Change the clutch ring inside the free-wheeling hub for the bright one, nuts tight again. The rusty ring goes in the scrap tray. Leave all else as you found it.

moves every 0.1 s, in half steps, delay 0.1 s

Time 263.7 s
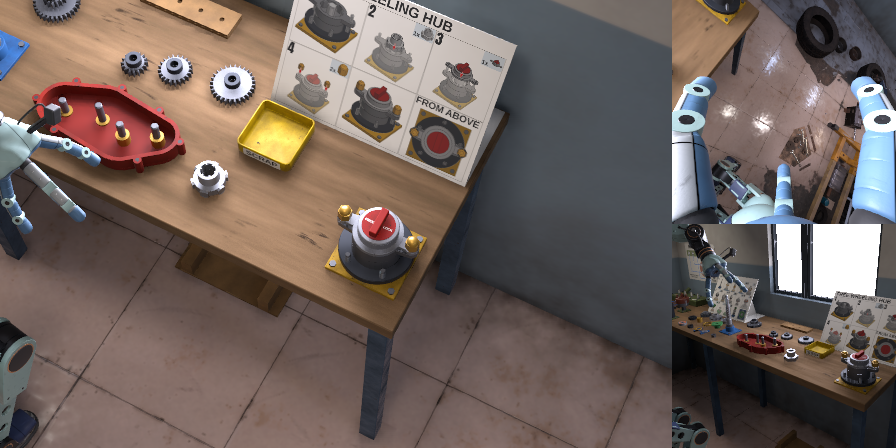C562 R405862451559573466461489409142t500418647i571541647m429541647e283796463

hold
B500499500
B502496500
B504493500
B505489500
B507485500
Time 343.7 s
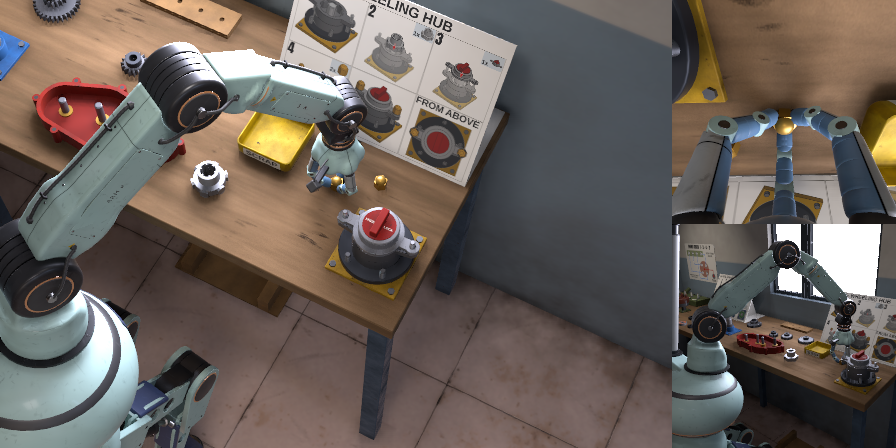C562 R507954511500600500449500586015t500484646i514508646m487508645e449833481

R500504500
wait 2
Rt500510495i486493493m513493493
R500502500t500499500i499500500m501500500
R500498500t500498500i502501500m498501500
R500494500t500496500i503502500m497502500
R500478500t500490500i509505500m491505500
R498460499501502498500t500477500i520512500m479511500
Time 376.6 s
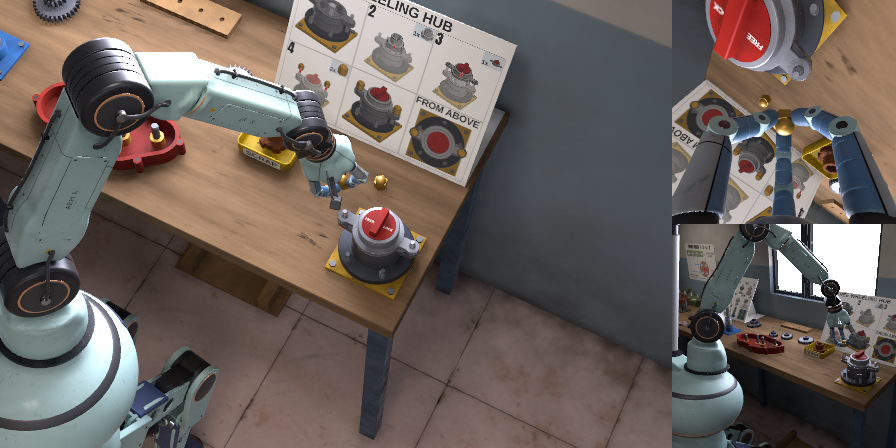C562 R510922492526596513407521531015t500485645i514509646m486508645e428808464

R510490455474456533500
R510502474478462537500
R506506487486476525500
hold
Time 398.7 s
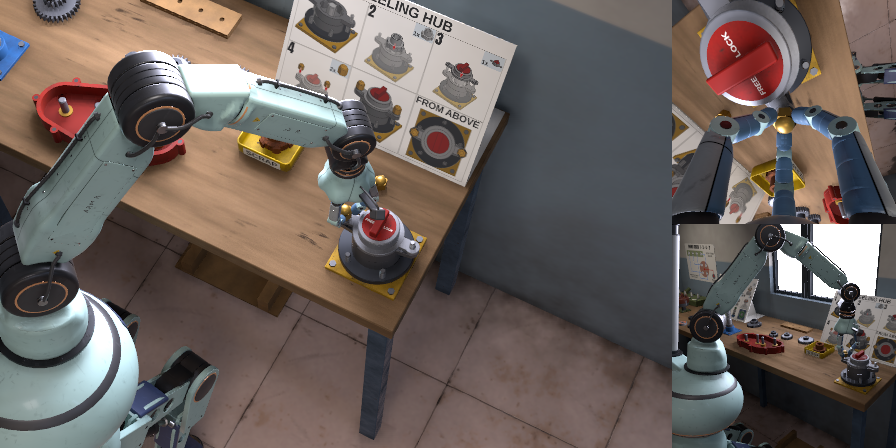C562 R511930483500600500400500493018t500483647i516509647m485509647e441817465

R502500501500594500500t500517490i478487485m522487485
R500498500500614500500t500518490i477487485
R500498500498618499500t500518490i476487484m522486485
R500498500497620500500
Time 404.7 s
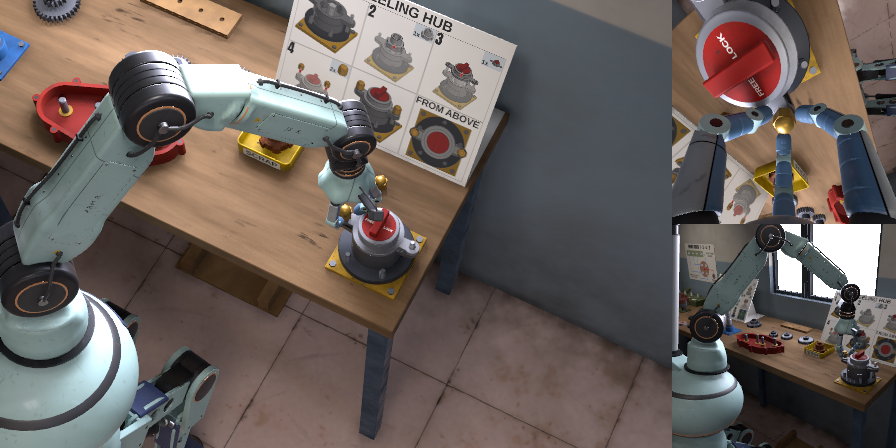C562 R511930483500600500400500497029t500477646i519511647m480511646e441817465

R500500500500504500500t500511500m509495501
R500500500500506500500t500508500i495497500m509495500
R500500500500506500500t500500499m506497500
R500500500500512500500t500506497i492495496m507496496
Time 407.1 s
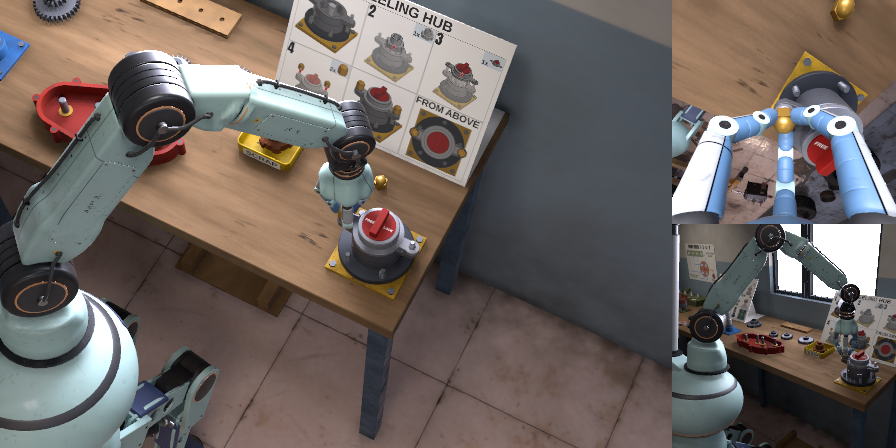C562 R510931483500600499583500444015t500484646i514508646m488509646e442817465

R500500503501614498500
R502500501498610499500
R502500501498604499500t501526484m526475476
R502500501500596500500
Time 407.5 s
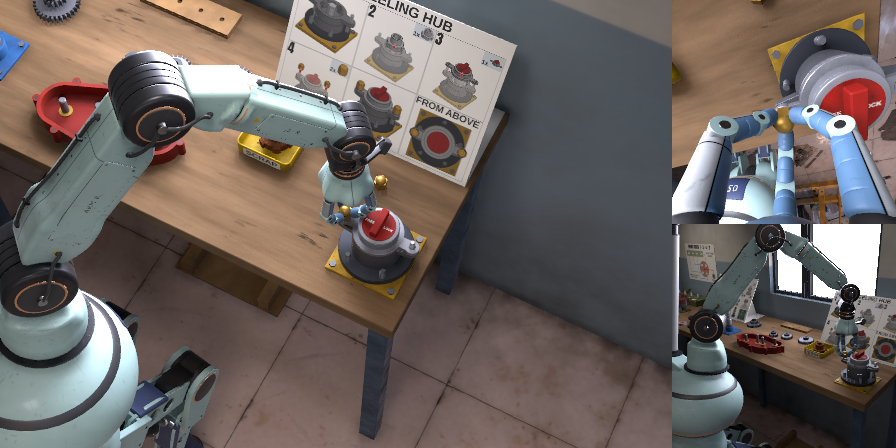C562 R510930483500600499513499401015t500484646i515505646m489510646e441817465

R503502500502590501500t501526484i465491476m522471476
R504502501502580501500t501526484i463494476m519469477
R506500500500570500500
R504500498500560500500t501526484i463495476m518467477
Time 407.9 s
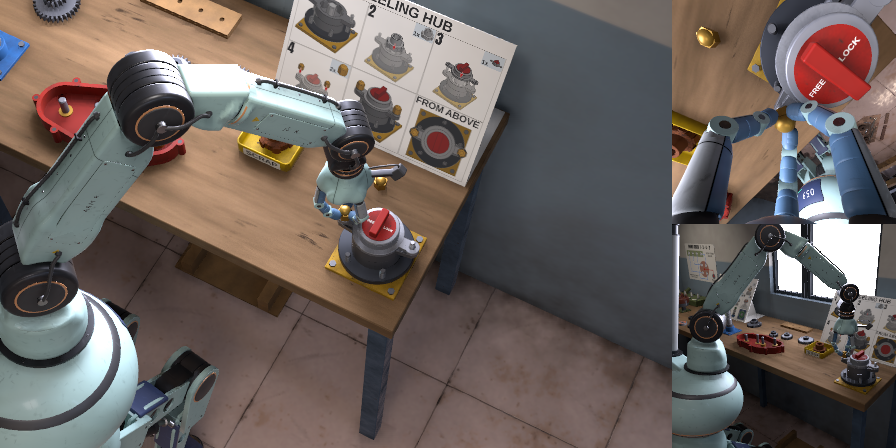C562 R510930484500600500451500413016t500484646i518502646m492513645e441817465

R503500500500546500500
R503500500500536500500t501526484i464494476m520467475
R503500500500520500500t501526484i463495476m520466475
R501500498500508500500t502526484m519466475
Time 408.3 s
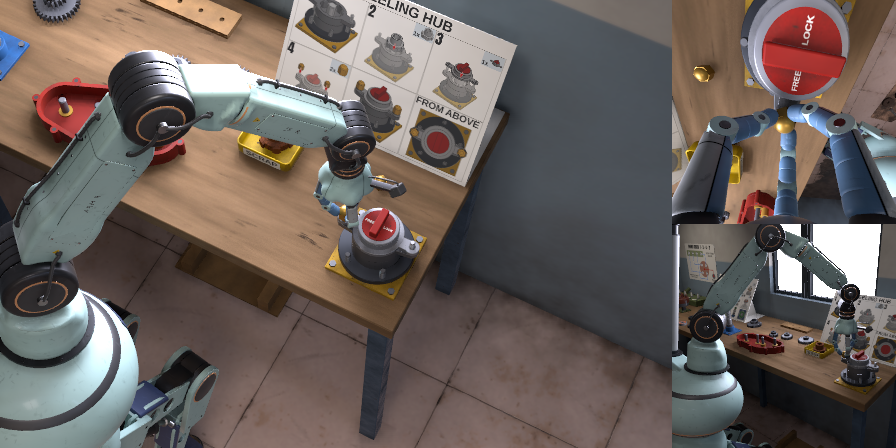C562 R510930484500600500423500436015t500485646i517503646m490512646e441817465

Rt502526484i463496477m519465475
Rt502526484i463497477
Rt501520489i470495483m516471482
R503496500t500507497i490498496m507492496
R503490500t500499500i501500500m499500500
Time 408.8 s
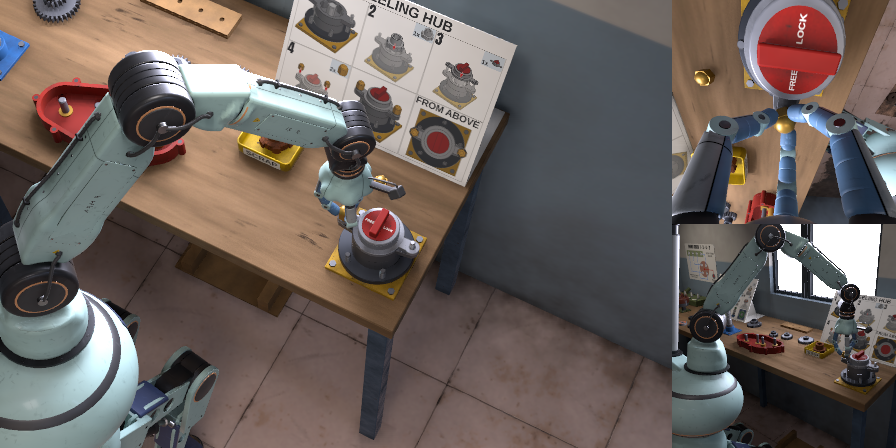C562 R510930483500600500422500438016t500484646i517503646m490512646e441817465

R501474498t500497500i502502500m497501500
R501458498t500495499i504503499m496501499
R498460499t500484500i513511500m483506500
R500466503501496498500t500476500i519516500m476510500
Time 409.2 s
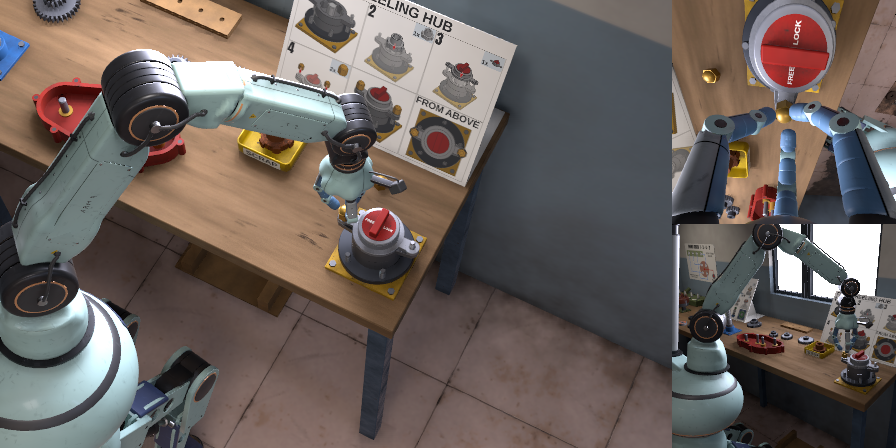C562 R511924483500600500421500438023t500480646i520505646m487513646e439815464

R505466510502476489500i516514501m479508501
R510470516505452476500t500489500m487504500
R512480526505428470500
R518490534499410467500
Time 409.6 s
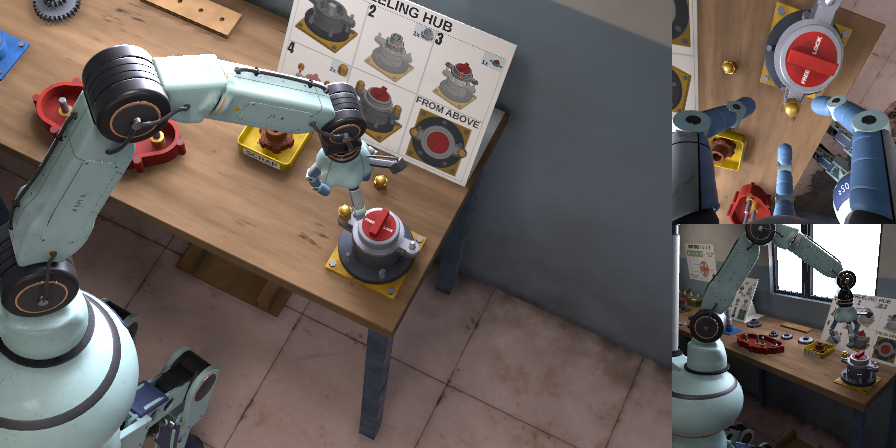C562 R512917486512599504440511421068t500458646i537520647m464521647e434811463

R521502537494404468500i500501500
R521508537488404468500
R521512537484404470500
R521514537480406472500
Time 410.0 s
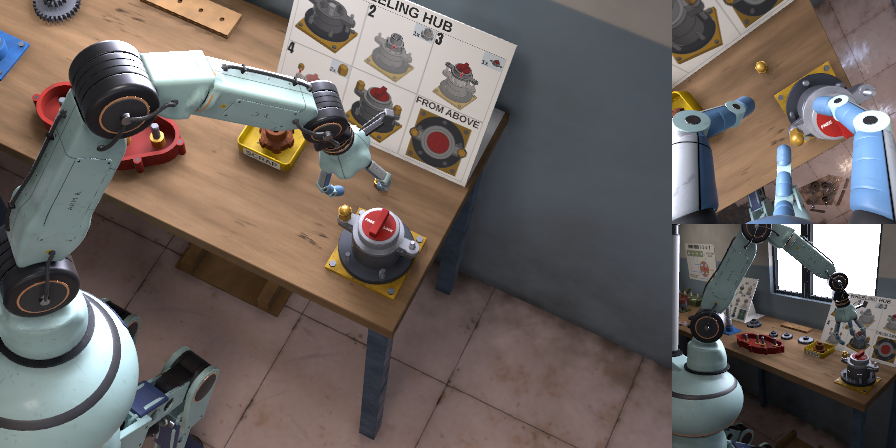C562 R517918494529595513510510401069t500457646i537521647m463521646e430809464

R521518534476406476500
R519520533472406481500
R522522533468408485500
R521524531467408489500
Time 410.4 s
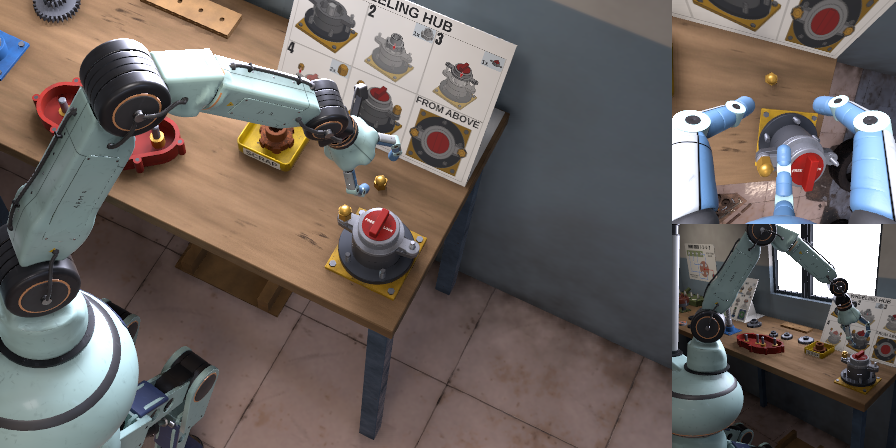C562 R522922502534592517571486431069t500457646i537521647m463521646e433812466

R519528530466406497500
R520530528465404501500
R517534526467404508500
R516536522470406513500
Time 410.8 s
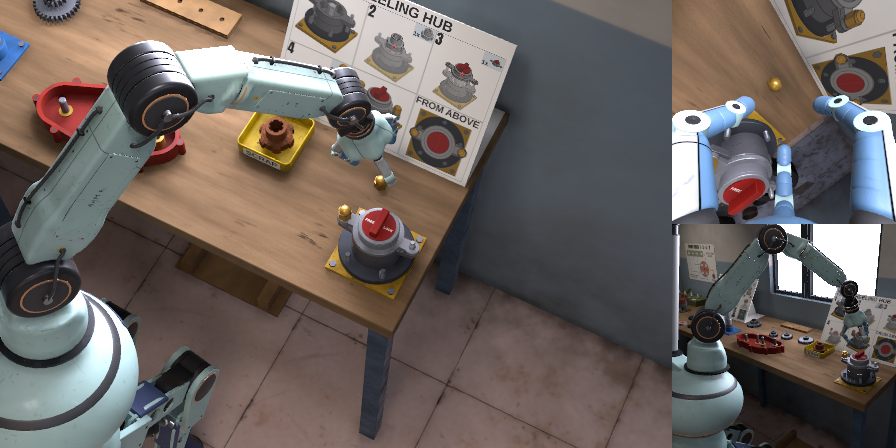C562 R526928508525596513597475500069t500457646i537521647m463521646e441819471

R514540517472416520500
R511542512476428524500
R508544507484450521500
R503544503491470513500
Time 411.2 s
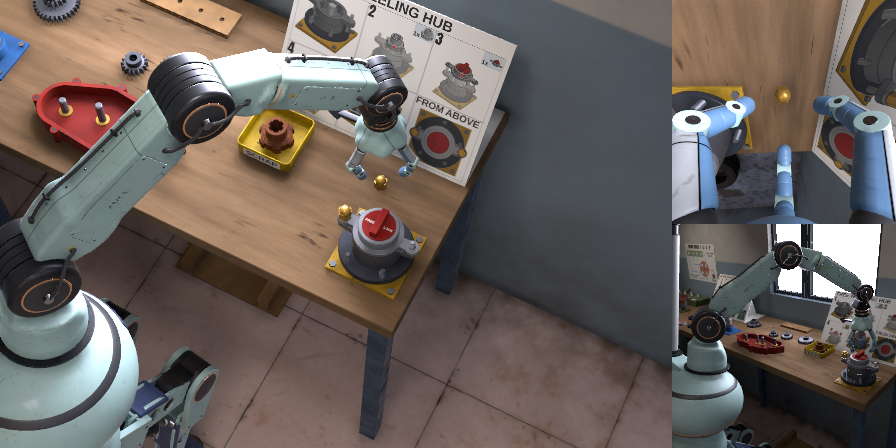C562 R528937511505600503582495557069t500457647i537521647m463521646e452833477

R502538501496486507500
R502530501499496502500
R500522500
R497516500
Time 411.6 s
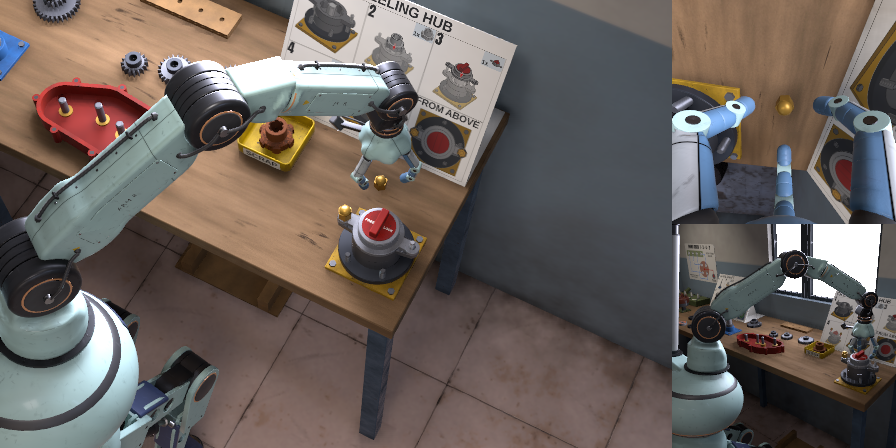C562 R528945512500600500576500565069t500457647i537521647m463521646e457841479

R500506500
hold
hold
hold
R502514501t500512500i489494500m510494500
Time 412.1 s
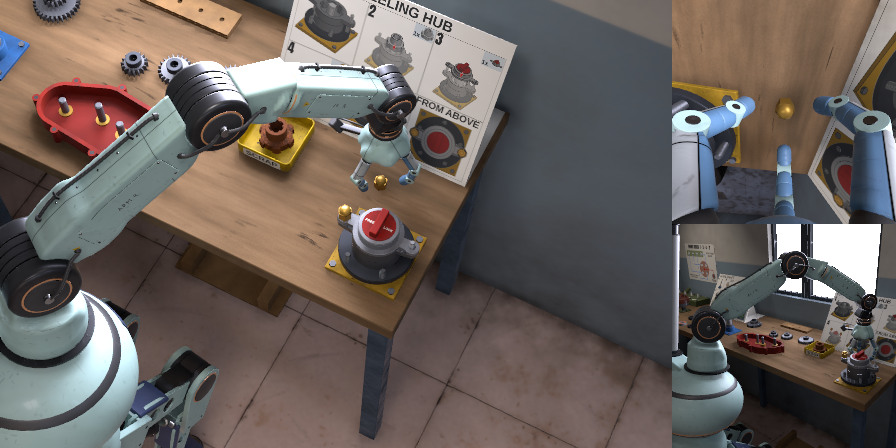C562 R528946512500600500576500565069t500457647i537521647m463521646e458842479

R502528501500502500500
R502532501t500512500i489494500m510494500
R500526500t500512500i489493500m510494500
R500518500t500512500i489493500m510494500
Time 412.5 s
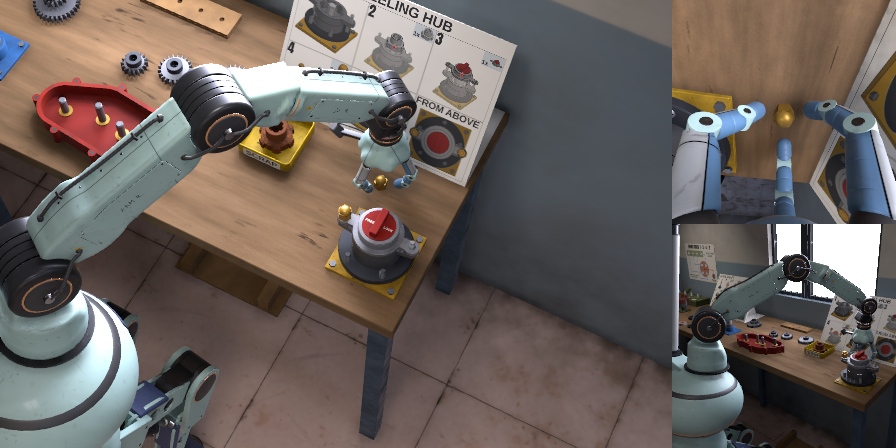C562 R528951512500600500577500564045t500470647i526515647m473516647e459845480

R500510500t500512500i489493500m510494500
R500504500t500511500i489494499m511494500
R500502500t500505500i494497499m509495500
Rt500500499i499500500m502499500
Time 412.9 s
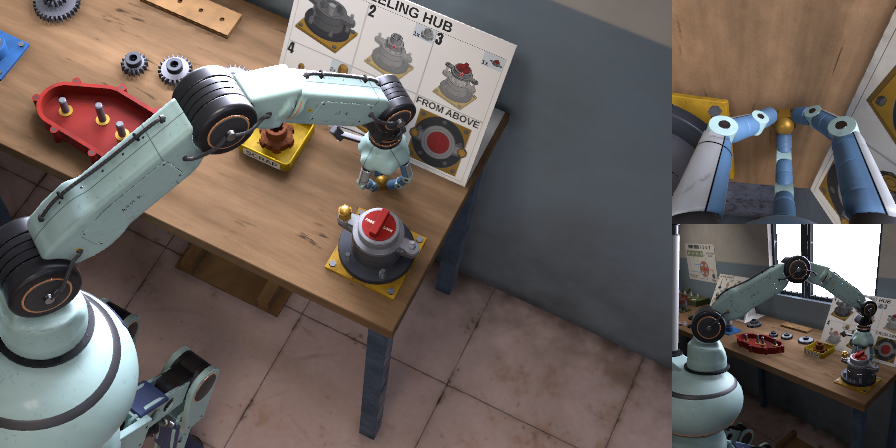C562 R528953512500600500577500564019t500484647i515509648m484509647e460846480

Rt500509496i489493494m510494494
Rt500515492i481489488m517490488
Rt500517492i479488487m519489488
R500496500
R500488500500498500500t500515492
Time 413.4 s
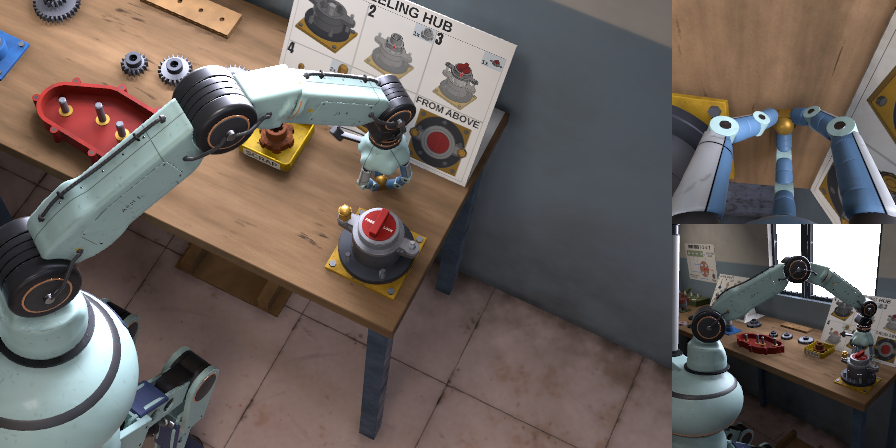C562 R528954512500600500577500564016t500485646i514508647m485508646e460846480

R498474499503494497500
R500460497505486491500
R499444492507462477500
R500432484509434463500
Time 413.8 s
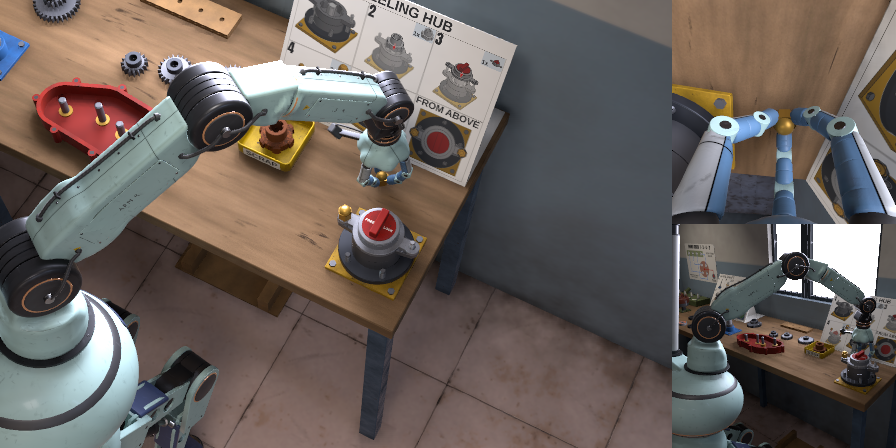C562 R528948512503600502573496568016t500485646i514508647m485509646e457842479

R501424469504414456500t500516492i479487487m519489488
R505424454494406458500t500518491i477486485m522487486
R512430444482406463500t500520489i475484482m524486483
R514438438472408468500i474484481m525485483
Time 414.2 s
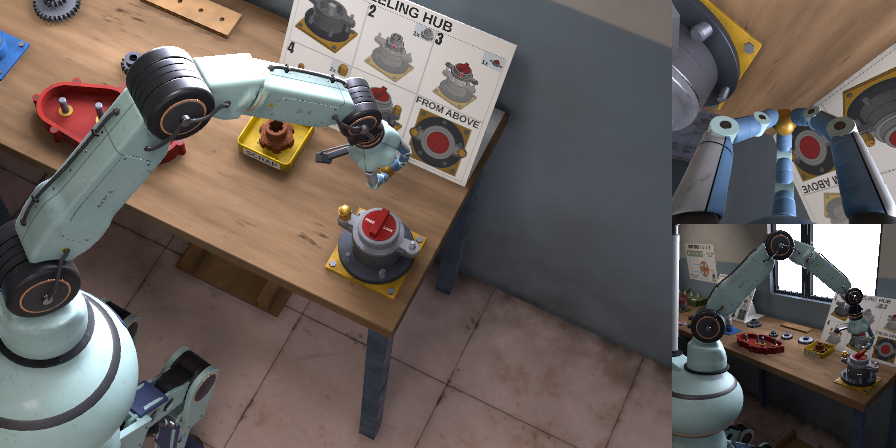C562 R530933506528595513520480596016t500485646i514508647m485509646e445823472

R517444432467410477500
R519450426461412487500
R523458422459412498500
R524464420458412508500
